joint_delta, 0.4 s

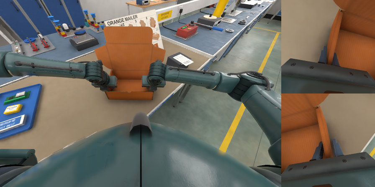R joints 70 27 -84 108 45 -87 81, 485 -61 824, 46 0 -89, -1 -100 -1, 30. L joints 98 44 -118 116 56 -61 84, 484 173 822, 45 -1 -89, -1 -100 1, 9. Torso joints 325. Base. Head 0 52. Camera 103 0 1246, 62 0 -79, 0 -100 0

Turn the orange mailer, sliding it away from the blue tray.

R501500500501499498501500 L495505500509474500521521 B500500500
